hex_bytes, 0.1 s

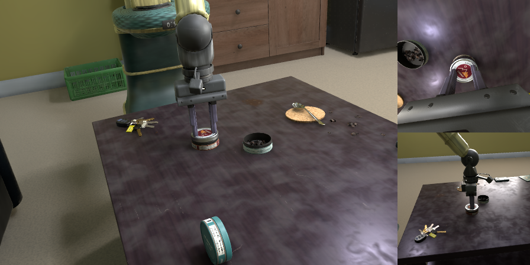R -28 376 791, -1 100 -2, -98 -1 -17, 34. Camera 419, -5 44 90, 99 11 0

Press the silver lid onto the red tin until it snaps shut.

80680A80E800800800B1E
